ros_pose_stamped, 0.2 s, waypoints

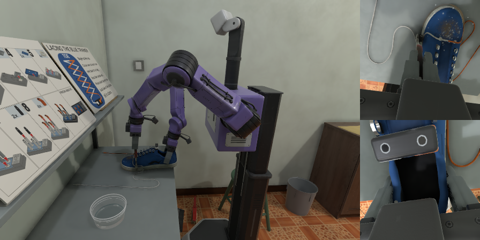R 349 -45 44, 29 3 -96, 8 -100 -1, 73. L 497 43 157, 11 -7 -99, 13 -99 8, 9. Base. Camera 321 885 567, -4 -95 -31, -100 4 2
right_pose: {position: {x: 0.3495, y: -0.0448, z: 0.0439}, orientation: {x: -0.989, y: -0.039, z: -0.145, w: 0.009}}
right_gripper: {position: 0.0726}
left_pose: {position: {x: 0.4969, y: 0.0425, z: 0.1568}, orientation: {x: 0.996, y: 0.069, z: 0.052, w: 0.038}}
left_gripper: {position: 0.0088}
base: {forward: 0.0000, left: 0.0000, turn_left: 0.000}

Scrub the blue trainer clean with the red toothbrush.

right_pose: {position: {x: 0.3503, y: -0.0446, z: 0.0376}, orientation: {x: -0.988, y: -0.042, z: -0.145, w: 0.008}}
right_gripper: {position: 0.0628}
left_pose: {position: {x: 0.4959, y: 0.0394, z: 0.1562}, orientation: {x: 0.995, y: 0.074, z: 0.046, w: 0.049}}
left_gripper: {position: 0.0000}
base: {forward: 0.0000, left: -0.0001, turn_left: 0.000}
